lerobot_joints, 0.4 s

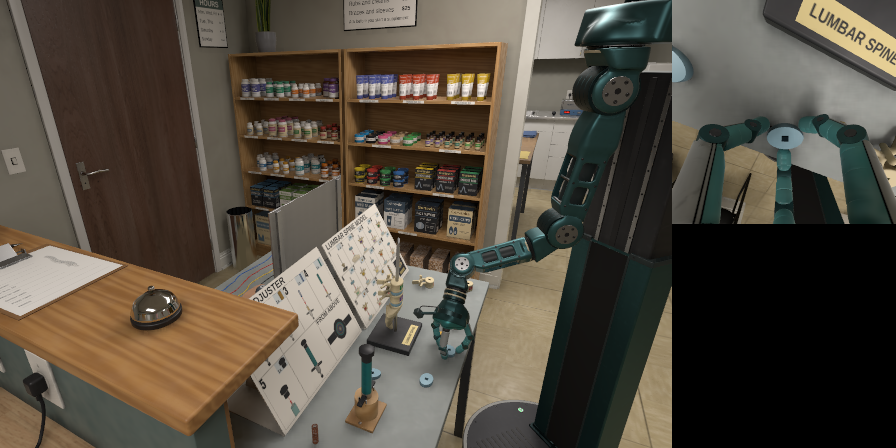R joints 25 1 70 43 -59 96, 381 -71 15, 0 0 -100, -77 -63 0, 41, tips 0 -28 152, 25 14 152, -26 15 152. Torso joints 833. Base. Camera 966 709 780, -29 -88 -37, -95 32 -3
{"j1.pos": 25.2, "j2.pos": 0.5, "j3.pos": 69.8, "j4.pos": 42.9, "j5.pos": -58.7, "j6.pos": 96.1, "grip.pos": 28, "thumb_x.pos": 0.0, "thumb_y.pos": -28.4, "thumb_z.pos": 152.4, "index_x.pos": 24.9, "index_y.pos": 14.4, "index_z.pos": 152.1, "middle_x.pos": -25.8, "middle_y.pos": 14.9, "middle_z.pos": 152.0, "t1.pos": 833.2, "forward.pos": 0.0, "left.pos": 0.0, "turn_left.pos": 0.0}

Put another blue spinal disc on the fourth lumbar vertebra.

{"j1.pos": 25.2, "j2.pos": 0.6, "j3.pos": 68.9, "j4.pos": 42.9, "j5.pos": -58.2, "j6.pos": 95.6, "grip.pos": 14, "thumb_x.pos": 0.0, "thumb_y.pos": -21.4, "thumb_z.pos": 151.4, "index_x.pos": 18.3, "index_y.pos": 10.9, "index_z.pos": 151.0, "middle_x.pos": -20.1, "middle_y.pos": 11.4, "middle_z.pos": 150.8, "t1.pos": 832.8, "forward.pos": -0.1, "left.pos": 0.0, "turn_left.pos": 0.0}
